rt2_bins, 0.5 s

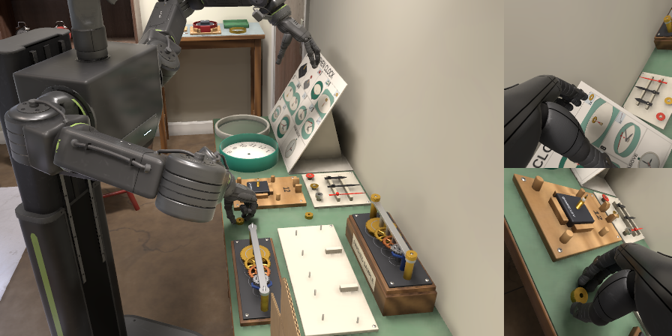R 330 97 16, 0 0 -100, 59 80 0, 22, tips 13 22 105, 20 56 106, 5 57 105, -8 34 55, -17 33 50. L 380 424 313, 0 0 -100, -100 0 0, 81, tips 13 10 103, 18 -89 104, 3 -90 105, -11 -90 102, -24 -88 86. Base. Camera 674 -824 694, -28 83 -48, 95 32 0

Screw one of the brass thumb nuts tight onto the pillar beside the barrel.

0 128 128 128 128 128 128 255 128 133 127 127 123 128 128 125 127 128 128 128 128 128 128 128 128 128 128 128 128 0 128 128 128 128 128 128 128 128 128 128 128 128 128 128 128 128 128 128
